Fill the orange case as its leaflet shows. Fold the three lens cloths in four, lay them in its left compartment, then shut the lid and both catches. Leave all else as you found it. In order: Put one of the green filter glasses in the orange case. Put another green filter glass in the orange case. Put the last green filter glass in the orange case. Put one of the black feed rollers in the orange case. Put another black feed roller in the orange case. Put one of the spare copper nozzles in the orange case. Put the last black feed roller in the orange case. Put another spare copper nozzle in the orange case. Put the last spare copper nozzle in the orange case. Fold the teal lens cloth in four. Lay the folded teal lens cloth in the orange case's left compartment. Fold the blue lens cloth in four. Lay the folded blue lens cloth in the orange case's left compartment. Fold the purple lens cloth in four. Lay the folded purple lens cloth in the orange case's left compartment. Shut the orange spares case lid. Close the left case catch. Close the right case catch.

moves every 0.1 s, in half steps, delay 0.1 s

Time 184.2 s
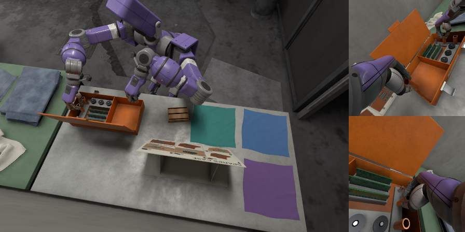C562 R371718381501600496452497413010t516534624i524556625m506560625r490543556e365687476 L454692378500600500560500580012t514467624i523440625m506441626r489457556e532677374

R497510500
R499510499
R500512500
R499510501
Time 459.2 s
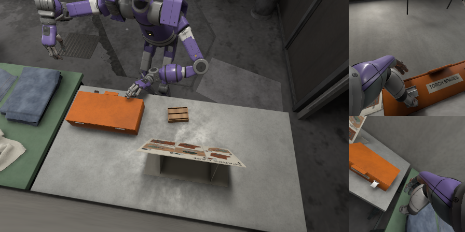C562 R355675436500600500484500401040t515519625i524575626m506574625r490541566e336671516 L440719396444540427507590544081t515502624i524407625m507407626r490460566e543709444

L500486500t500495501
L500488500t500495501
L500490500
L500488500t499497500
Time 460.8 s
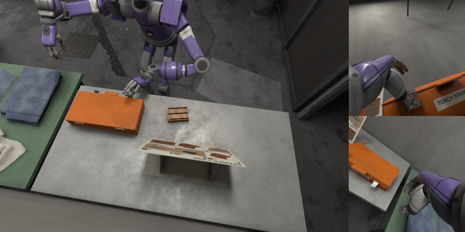C562 R355675436500600500484500401040t515519625i524575626m506574625r490541566e336670516 L440709395444539427507590543078t515500624i524407625m507407626r490460566e544705441

hold
L500498497
Lt499500500
hold
hold
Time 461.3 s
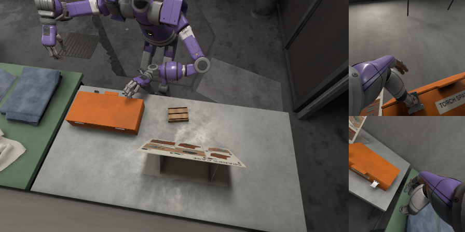C562 R355675436500600500484500401040t515519625i524575626m506574625r490541566e336671516 L440708393444539427507590543078t515500624i524407625m507407626r490460566e544705441

hold
L499500499
hold
L500500497503500500500t499500500
L500500497
hold
L499500499
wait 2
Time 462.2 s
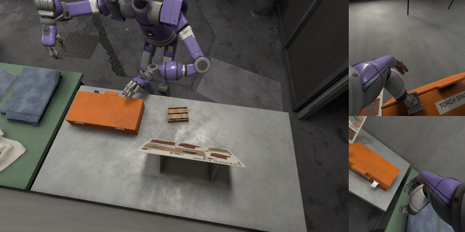C562 R355675436500600500484500401040t515519625i524575626m506574625r490541566e336671516 L440708393444540427507590544079t515501624i524407625m507407626r490460566e544705441

hold
L500502506
L498504515t499499501
L496506528t500499501e496506501
L494506538t501500500e494510503
L483508538e483520502
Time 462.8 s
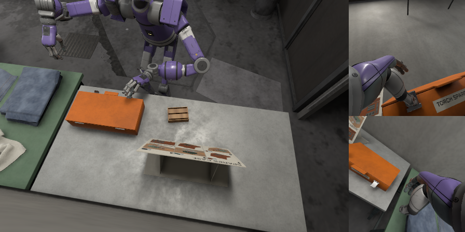C562 R355675436500600500484500401040t515519625i524575626m506574625r490541566e336671516 L439709396444540427507590544078t514500625i524407625m507407626r490460566e543705441

L470512533e469526499
L457512524
L448512518
L444514516
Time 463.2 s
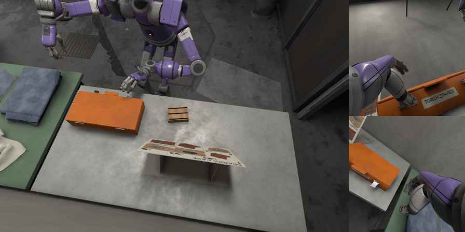C562 R355675436500600500484500401040t515519625i524575626m506574625r490541566e336671516 L435711402444540427507590544078t515500624i524407625m507407626r490460566e538710441

L447512516e444526495
L447512516e444522495
L444512516e442522499
L444512516e442520502
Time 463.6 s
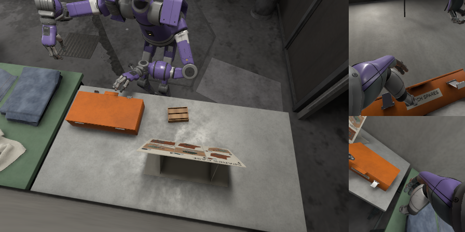C562 R355675436500600500484500401040t515519625i524575626m506574625r490541566e336671516 L422714406444540427507590544078t515500624i524407625m507407626r490460566e526716440

L444514516e443518503
L446512515e443518506
L446510515e443516506
L446510512e443512506
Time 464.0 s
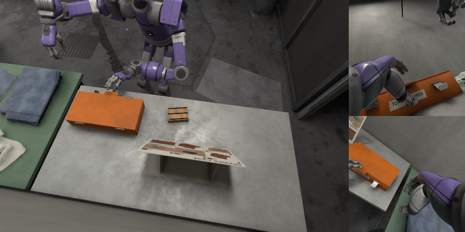C562 R355675436500600500484500401040t515519625i524575626m506574625r490541566e336671516 L410716410444540427507590544078t515500624i524407625m507407626r490460566e513721441

L443508512e442510508
L444508511e444508511
L444508511e444506511
L450508508500500500500e449502509
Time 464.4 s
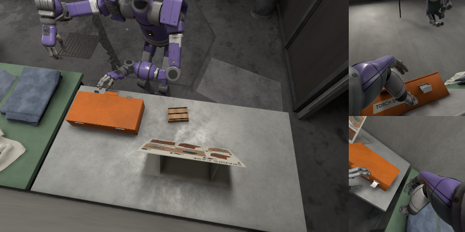C562 R355675436500600500484500401040t515519625i524575626m506574625r490541566e336671516 L398718412444540427507590543078t515500624i524407625m507407626r490460566e501723442

L454506507
L466504504
L477504505
hold
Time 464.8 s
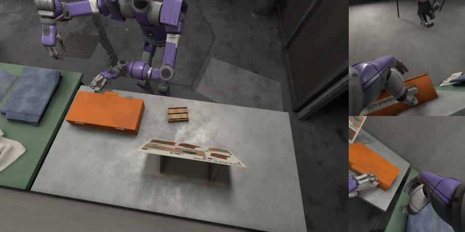C562 R355675436500600500484500401040t515519625i524575626m506574625r490541566e336671516 L389720413444539427507590543078t515500624i524407625m507407626r490460566e492723445

L496500501
L500500500
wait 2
L500500497
L499500496
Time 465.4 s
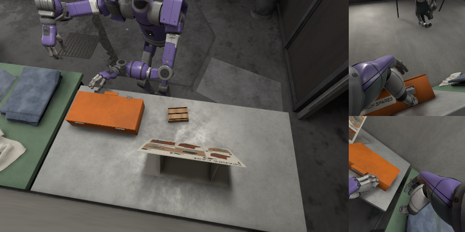C562 R355675436500600500484500401040t515519625i524575626m506574625r490541566e336671516 L387720414444539427507590543078t515500624i524407625m507407626r490460566e490724445

L499500493
L499500490
L499500487
L499500487
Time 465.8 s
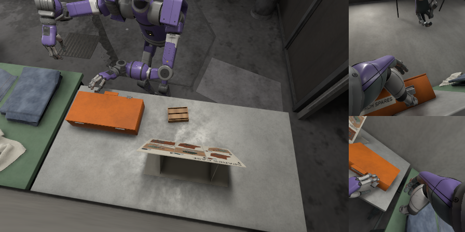C562 R355675436500600500484500401040t515519625i524575626m506574625r490541566e336671516 L387720412444539427507590543078t515500624i524407625m507407626r490460566e490723445

L498500489
L499500490
L499498490
L499500487
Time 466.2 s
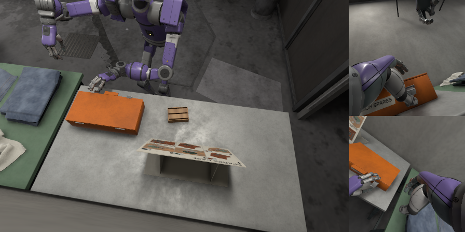C562 R355675436500600500484500401040t515519625i524575626m506574625r490541566e336671516 L387720410444539427507590543078t515500624i524407625m507407626r490460566e490723444

L498500489
L498500489
L498500489
L499500487
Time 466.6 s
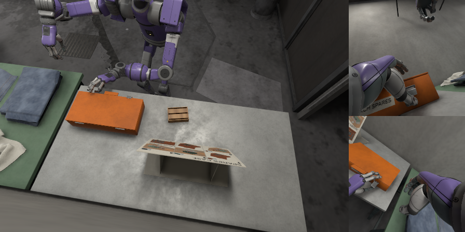C562 R355675436500600500484500401040t515519625i524575626m506574625r490541566e336671516 L386720407444540427507590543078t515500624i524407625m507407626r490460566e490722443

L498498489e499490490
L499496490
L500494494
L500490497
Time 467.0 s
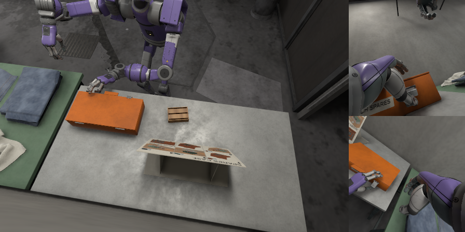C562 R355675436500600500484500401040t515519625i524575626m506574625r490541566e336671516 L386720405444540427507590544079t515501624i524407625m507407626r490460566e490721442

L500486500t499497500
L500486500
L500488500t499496501
L500488500
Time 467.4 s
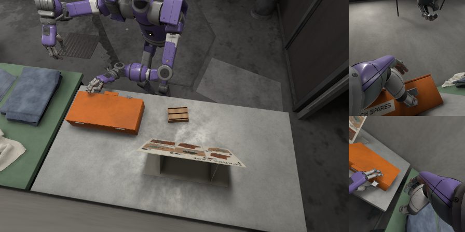C562 R355675436500600500484500401040t515519625i524575626m506574625r490541566e336671516 L386717405444540427507590544079t515501624i524407625m507407626r490460566e490720442

L500488500
L500488500t500498500
L500490500
L500490500
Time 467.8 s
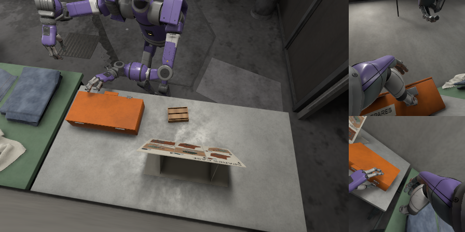C562 R355675436500600500484500401040t515519625i524575626m506574625r490541566e336671516 L386715405444540427507590543078t515499625i524407625m507407626r490460566e490720441

L500488500
L499488499
L499488496
L499488496
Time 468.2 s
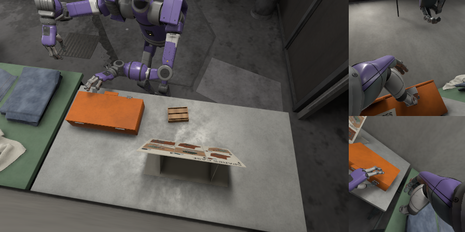C562 R355675436500600500484500401040t515519625i524575626m506574625r490541566e336671516 L386712405444540427507590544078t515499624i524407625m507407626r490460566e490719441

L500488494
L500490494
L499490493
L499490493t500499500
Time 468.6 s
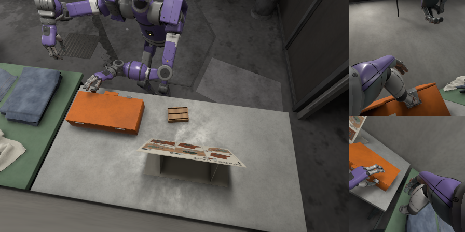C562 R355675436500600500484500401040t515519625i524575626m506574625r490541566e336671516 L386710404444540427507590543078t515499624i524407625m507407626r490460566e490718440

L498492491
L498494491
L499498493t500501500
L500500494
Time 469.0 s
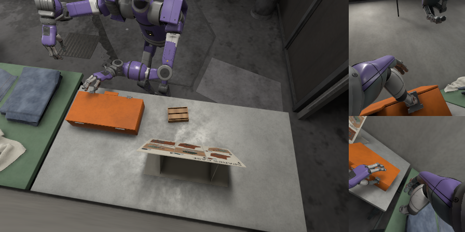C562 R355675436500600500484500401040t515519625i524575626m506574625r490541566e336671516 L385708402444540427507590543078t515499624i524407625m507407626r490460566e489717439

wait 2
Lt499499500
Lt499498500
L500502497497500500500
Le500494494
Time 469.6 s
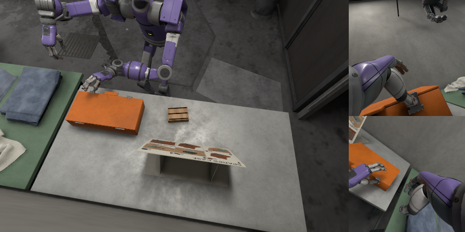C562 R355675436500600500484500401040t515519625i524575626m506574625r490541566e336671516 L385708402444540427507590544079t515501624i524407625m507407626r490460566e489717439

hold
L499500496500500500500t499498501
hold
Lt498497501
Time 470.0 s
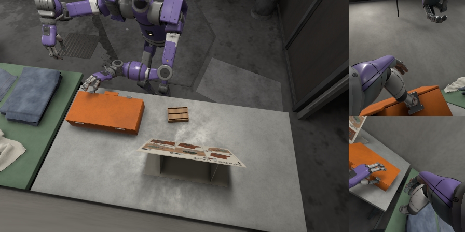C562 R355675436500600500484500401040t515519625i524575626m506574625r490541566e336671516 L385708402444539427507590543080t516501624i524407625m507407626r490460566e490717438

Rt500497500i500503500m500503500 L500502500t498501501i500496500m500495500
Rt500491500i500509500m500509500 L503502506t498507500i500493501m500490500
Rt500486500i500514500m500514500 L504500516t499512497i500489499m500488500
Rt500483500i500517500m500517500 L507496529t500511497i500492498
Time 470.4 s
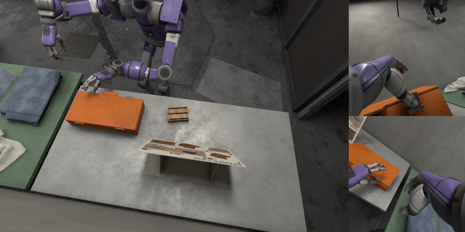C562 R355675436500600500484500401046t515516625i524578626m506578625r490541566e336671516 L386708402444539427507590543086t514503625i524402626m507402626r490460566e490717438

Rt500482500i500517500m500518500 L513490537t501506499
Rt500482499i500517499m500518500 L520484536i500497499
Rt500488498 L524478535t501499501e513502499
L530470529e516498494
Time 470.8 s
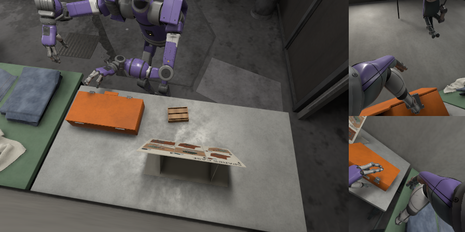C562 R355675436500600500484500401096t515492624i524603625m506603626r490541566e336671516 L389706410444539427507590543096t515513623i524397625m507394626r490460566e491719440

L534464525e519496494
L534462523e519496494
L534464523e517496495
L534464523e514498495
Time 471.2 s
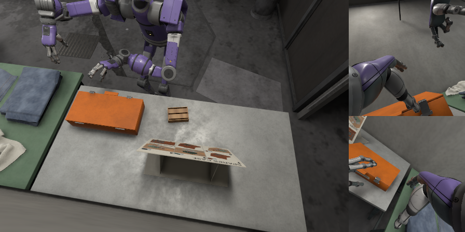C562 R355675436500600500484500401096t515488623i524605624m506606626r490541566e336671516 L396698415444539427507590543096t515512623i524394624m507394626r490460566e495718439

L534464523e513496496
L533464521e512496495
L533464521e509494495
L529468520e507496496
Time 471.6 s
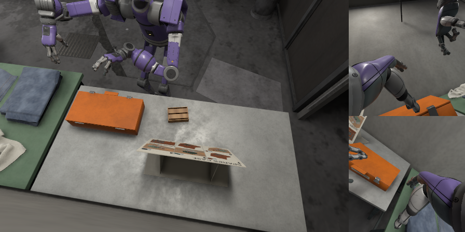C562 R355675436500600500484500401096t515488623i524605624m506606626r490541566e336671516 L403691420444539427507590543096t515512623i524394624m507394626r490460566e499718437

L525472518e503496497
L519482512500498500500e501498499
L512488508
L507492505
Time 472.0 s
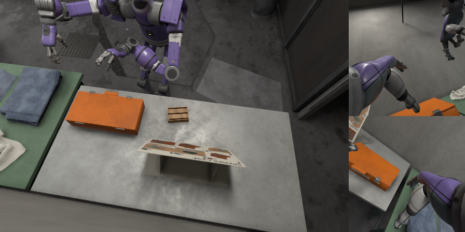C562 R355675436500600500484500401096t515488623i524605624m506606626r490541566e336671516 L408685424444539427507590543096t515512623i524394624m507394626r490460566e500717437

L501498501
hold
hold
hold
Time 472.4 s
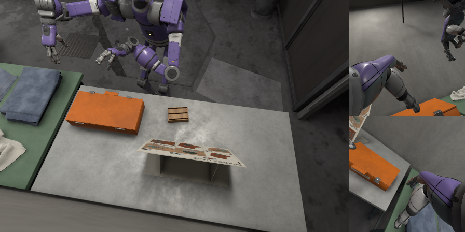C562 R355675436500600500484500401096t515488623i524605624m506606626r490541566e336671516 L409685424444539427507590543096t515512623i524394624m507394626r490460566e500717437

hold
hold
hold
hold
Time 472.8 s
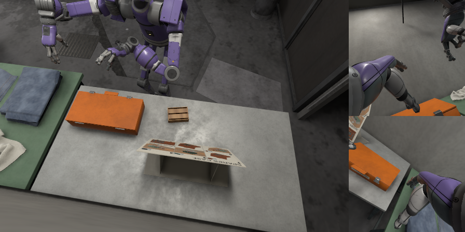C562 R355675436500600500484500401096t515488623i524605624m506606626r490541566e336671516 L409685424444539427507590543096t515512623i524394624m507394626r490460566e500717437

done
